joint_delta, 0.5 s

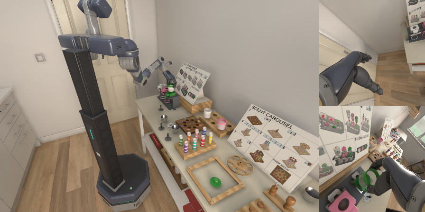R joints -27 50 27 55 -59 -107 98, 561 -200 223, 4 -2 -100, -20 -98 1, 49, tips 7 15 123, 25 78 125, 7 80 126, -10 43 56, -22 42 51. L joints -95 -66 142 122 77 -111 16, 354 369 465, 0 0 -100, -100 0 0, 96, tips 15 12 123, 21 -106 124, 4 -106 125, -13 -107 122, -28 -104 102. Torso joints 741. Base. Camera -565 -930 803, 68 53 -51, 60 -80 -4

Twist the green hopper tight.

R515541517432492466598484t509514498i498493499m499491498r500500501l501499501 L501501500499500500499500 B500500500
